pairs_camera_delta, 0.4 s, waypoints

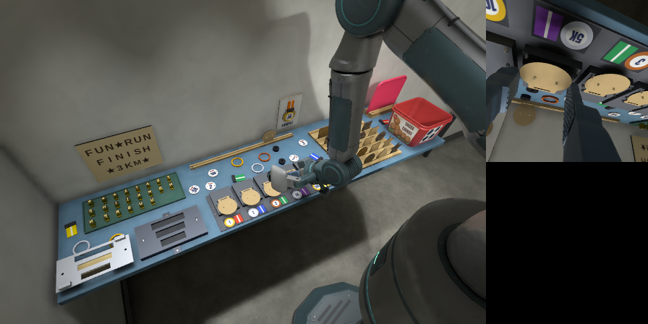R 153 52 889, -40 14 91, -84 33 -42, 60. Base. Camera 733, 0 -68 -73

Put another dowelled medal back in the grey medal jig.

position x=-2 y=+2 z=+2 rotation rx=-0.1 ry=+0.0 rz=+0.0 grip=-6
